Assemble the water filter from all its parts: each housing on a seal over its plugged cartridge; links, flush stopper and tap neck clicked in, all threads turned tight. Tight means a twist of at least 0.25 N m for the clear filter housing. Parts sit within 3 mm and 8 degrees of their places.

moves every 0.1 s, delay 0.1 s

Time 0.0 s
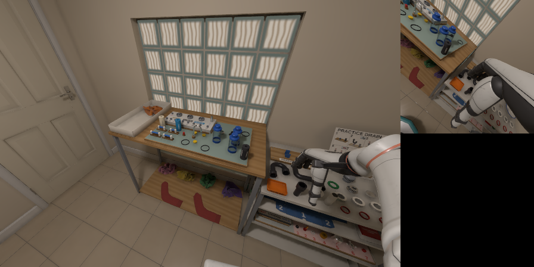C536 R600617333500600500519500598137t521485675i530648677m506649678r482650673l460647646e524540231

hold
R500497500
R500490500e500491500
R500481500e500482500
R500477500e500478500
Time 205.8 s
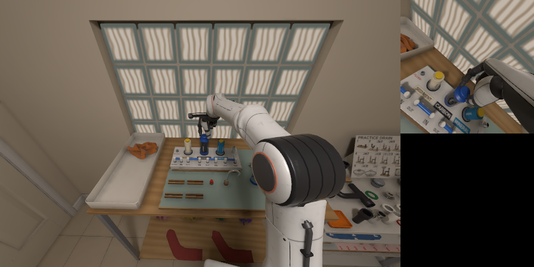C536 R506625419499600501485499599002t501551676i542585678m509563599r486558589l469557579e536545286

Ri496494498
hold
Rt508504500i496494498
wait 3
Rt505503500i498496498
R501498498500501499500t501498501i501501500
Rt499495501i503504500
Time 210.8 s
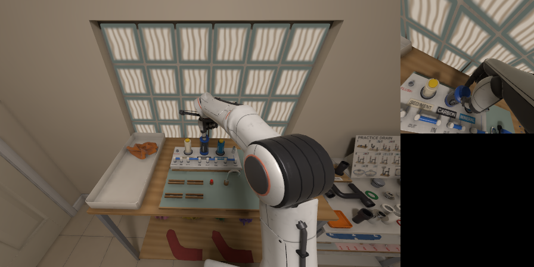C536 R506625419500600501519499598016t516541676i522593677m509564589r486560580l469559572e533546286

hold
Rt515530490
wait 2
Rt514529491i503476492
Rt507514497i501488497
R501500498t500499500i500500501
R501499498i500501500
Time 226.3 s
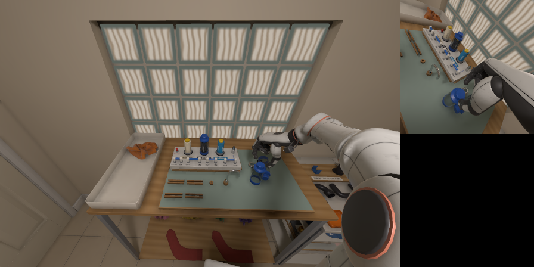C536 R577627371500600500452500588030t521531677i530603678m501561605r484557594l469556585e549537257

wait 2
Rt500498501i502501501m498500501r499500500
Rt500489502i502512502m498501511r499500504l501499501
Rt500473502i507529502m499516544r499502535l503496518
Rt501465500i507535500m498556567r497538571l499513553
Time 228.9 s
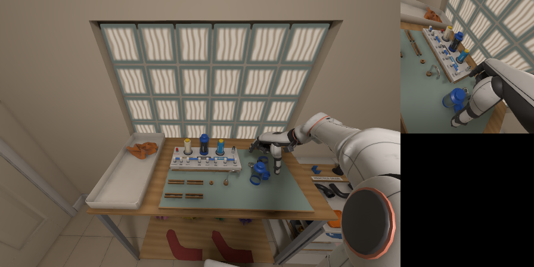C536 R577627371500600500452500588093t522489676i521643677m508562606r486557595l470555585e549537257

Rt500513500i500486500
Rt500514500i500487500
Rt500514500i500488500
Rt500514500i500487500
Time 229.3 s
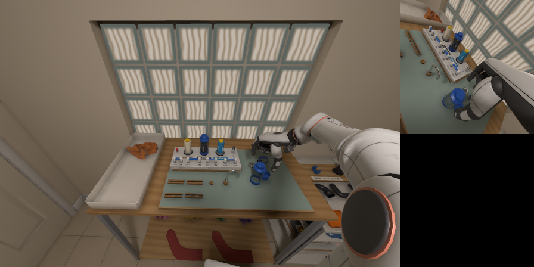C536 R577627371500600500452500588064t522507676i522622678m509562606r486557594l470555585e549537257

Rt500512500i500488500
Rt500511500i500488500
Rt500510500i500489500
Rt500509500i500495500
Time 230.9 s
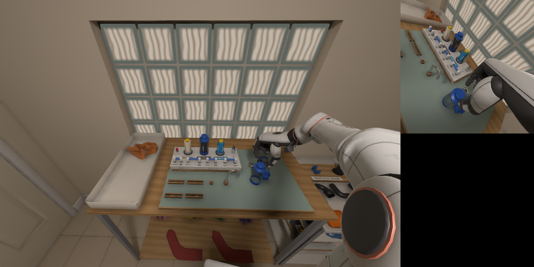C536 R577627371500600500452500588030t522531677i522602678m509562605r486557594l470556585e549537257

R499515499t500501499i500499500
R499518499
R500515499t500501500
R500509499i499499500
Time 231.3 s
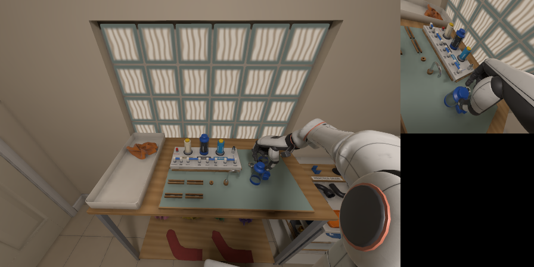C536 R576634371500600500452500588028t522532676i522601678m509562605r486557594l470556585e549537259

hold
R500499499
Rt500503500i500498500
Rt500505500i500496500
Rt500505500
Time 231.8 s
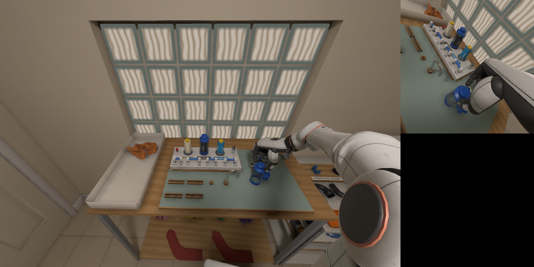C536 R577635371500600500452500588028t522533677i521601678m509562605r486557594l470556585e550537259

Rt500505500i500496500
Rt500504500i500496500
Rt500504500i500496500
Rt499505500i499496500
Rt500502499i500498499
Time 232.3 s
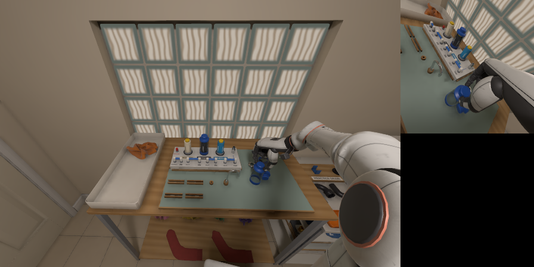C536 R577635371500600500452500588019t522539677i522597678m509562605r486557594l470556585e550537259

Rt500508498i501492498m500500497r500500497l500500498
R500500499t501513496i502487496m500499495r500500496l501500496
Rt501515496i502486497r500500496
Rm500500495r500500496l501501496
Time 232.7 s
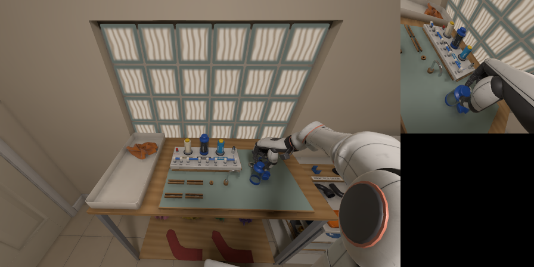C536 R577635371500600500452500588016t522541676i522595677m509561602r486557591l470556582e550537259

Rm500500495r500500496l501501496
Ri501486497r500500496
Rm500500496r500501496l500501497
R499498500m500500496r500501496l500501497
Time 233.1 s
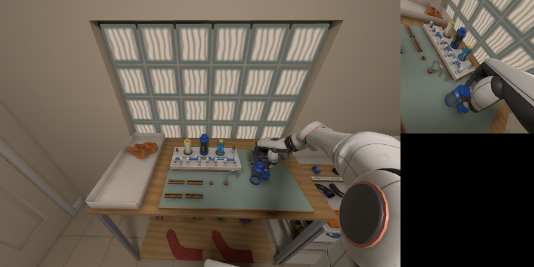C536 R577635371500600500452500588016t522542676i522595678m509561596r486557586l470557578e550537259

R495488502
R489477505m500501496r499501496l500501497
R478469511
R467466516
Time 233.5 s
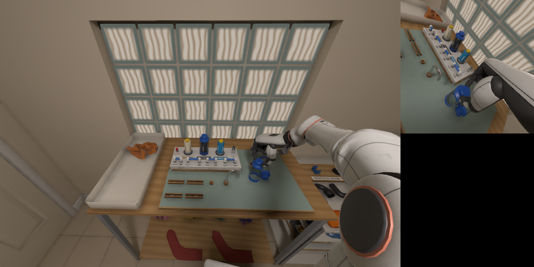C536 R573629373500600500452500588016t522542676i521595678m509562591r486558582l470558574e549537258

R461465519m500502498r500502498l500501499
R460465519
R461465519
R461465520r499502499
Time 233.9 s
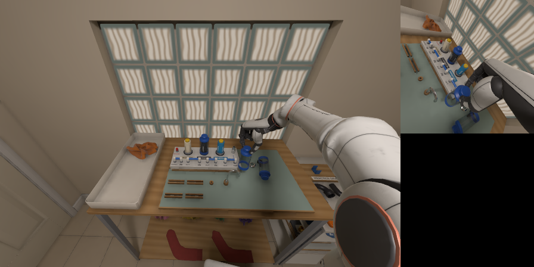C536 R556614381501600500452501588017t522542676i521595678m509564589r486560580l469559573e546537257

R460466520
R459467520
R458469520
R458473520
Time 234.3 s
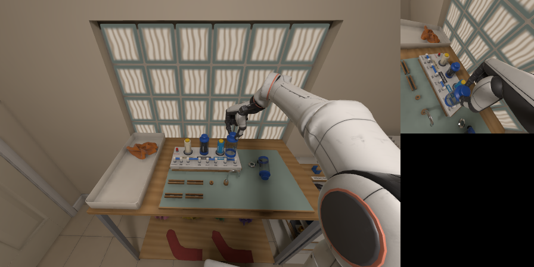C536 R538599390501600500452501588017t522542676i521595678m509564589r485561579l469560572e546537261

R456476521
R455479522
R453482523
R453485523
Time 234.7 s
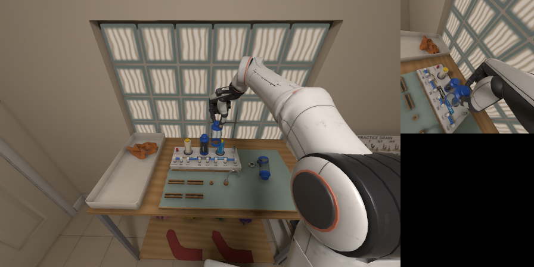C536 R518589400501600500453501588017t522542676i521595678m509564589r485561579l469560572e543539270

R452488523
R452490523
R452493523
R454498522
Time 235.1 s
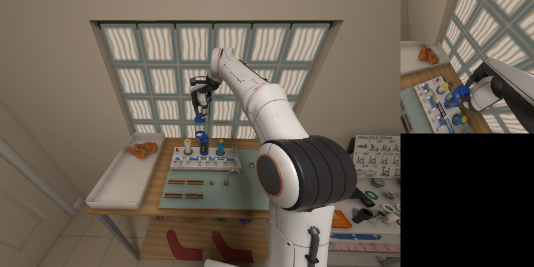C536 R497585411501600500453501588017t522542676i521595678m509564589r485561579l469560572e537544284

R459512520
R468526515
R483530508
R496525502
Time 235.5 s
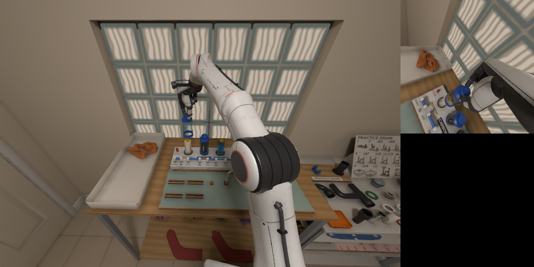C536 R480592419501600500453501588017t522542676i521595678m509564589r485561579l469560572e530552296

R502513498
R503503498
hold
R502499499
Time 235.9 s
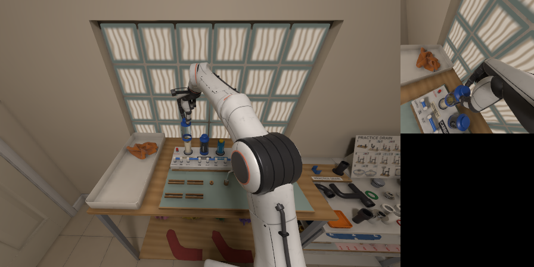C536 R479598419500600500453500588017t522542676i521595678m509564589r485561579l469560572e530551295

R502500498501500501500
R502507498502500501500
R503516497502500501500
R502525497
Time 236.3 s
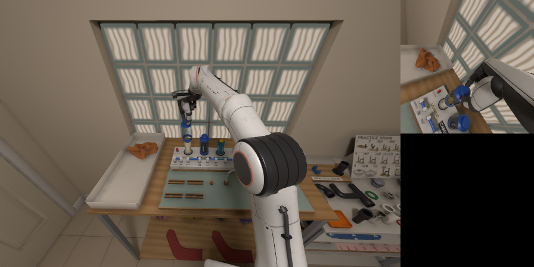C536 R480600419499600502452498588017t522542676i521595678m509564589r485561579l469560572e530550294

R502529498
R502531499
R501530498
R501523498t500513497
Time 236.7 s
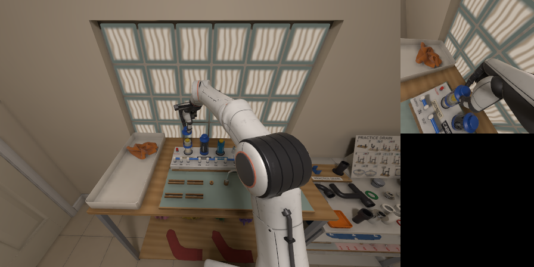C536 R480612419499600502452497588017t522542676i521595678m509564589r485561579l469560572e531549292

R501514498
R501505498
R501500498
hold
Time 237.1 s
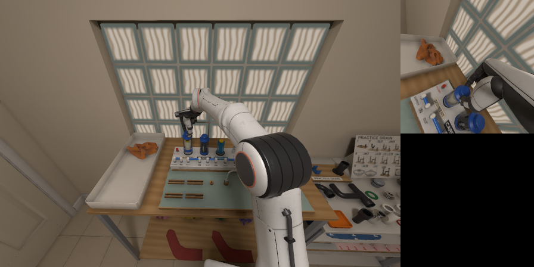C536 R480620419499600502452497588017t521541676i521595678m509564589r485561579l469560572e531549292

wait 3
R501498499
hold
R502498499
hold
R501498498
hold
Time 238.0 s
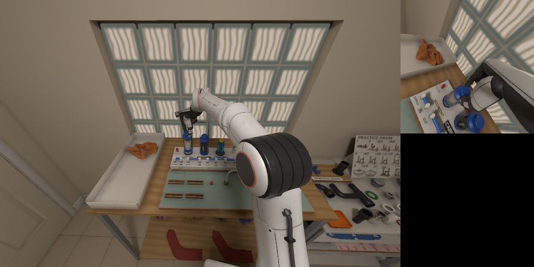C536 R480620419499600503452497588017t521541676i521595678m509564589r485561579l469560572e531549292

R500500498
R499504499
R499507499499500500500
R500508498
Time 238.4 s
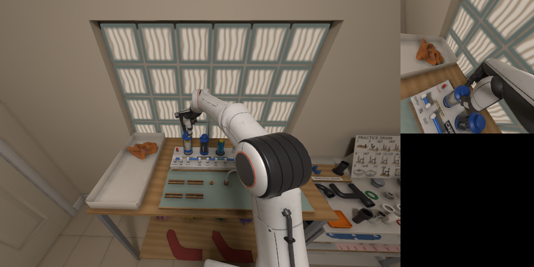C536 R480621419499600502452497588017t521541676i521595678m509564589r485561579l469560572e531549292

R501505498
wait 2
Rt500503499i500497499m500500502r500499501l500500501
Rt500496500i500504500m500500503r500499503l500499502
Rt498495500i503504500m500499504r500499504l501499503
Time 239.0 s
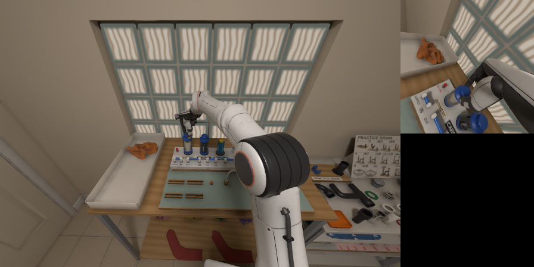C536 R480623419499600502452498588017t521541676i521595678m509564589r485561580l469560573e530549293

Rt491498500i510502500m500499504l501499503
Rt483504500i517496500r500500503l501500503
Rt479510500i519491500m500500503
Rt485511500i513490500r500500502l501500502
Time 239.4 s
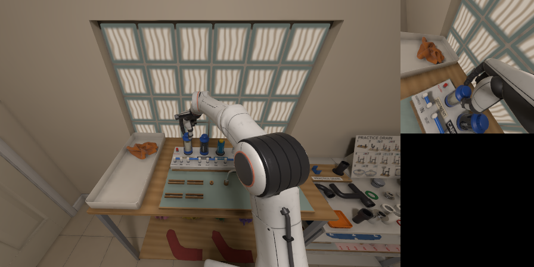C536 R480624419499600502452498588021t512538676i531598678m509563594r485560584l469558576e531549293

Rt495510500i504491500m500500502
Rt504510500i497491499r500499501
Rt508510499i494490498m500500501r500499501l500500501
Rt509506500i496494499m500500501
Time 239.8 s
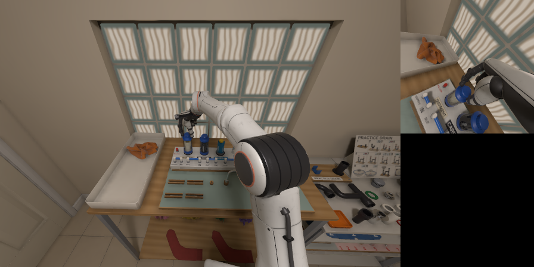C536 R480623419499600502452498588004t499550677i542586678m509563596r486560586l469558578e531549293

Rt509505499i496495498r500500501
Rt510504499i494496498m500500501
Rt511503499i492497498
Rt513503499i491497498l501499501
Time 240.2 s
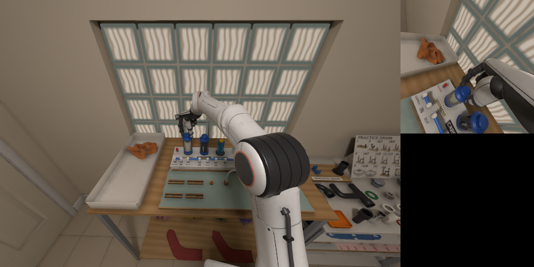C536 R480623419499600502452498588006t502549676i539587678m509563597r486559587l469558579e531549293

Rt514504499i490496498m500500501
Rt515506498i491495498r500500501
Rt514507498i492494498
Rt511509498i494492498
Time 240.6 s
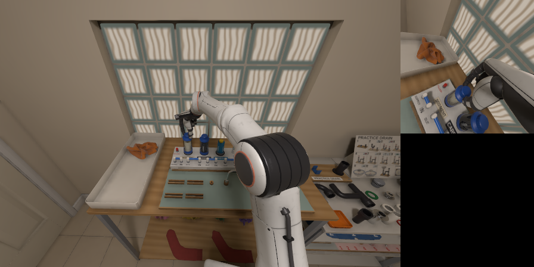C536 R480624419499600502452498588015t512542677i528594679m509563598r486559587l469557580e531549293

Rt506499499i496501499
Rt503497499i498504499
Rt501496499
Rt494498500i506502500
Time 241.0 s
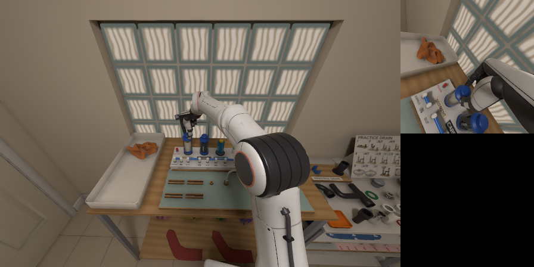C536 R480624419499600502452498588020t520540676i521597678m509563598r486559588l469557580e531549293

Rt485502500i514498500
Rt480508500i520492500
Rt482511500i517490500
Rt491510500i508490500
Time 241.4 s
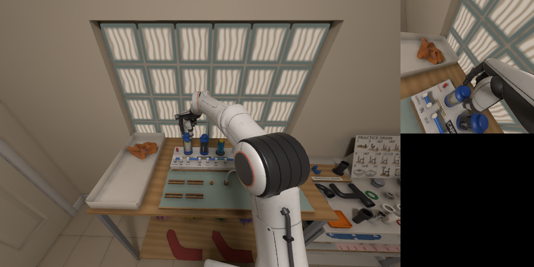C536 R480623419499600502452498588019t507540676i535596678m509563598r486559588l469557580e531549293

Rt501510500i499491499
R501499499t507510499i494490498
Rt509506500
Ri496495499
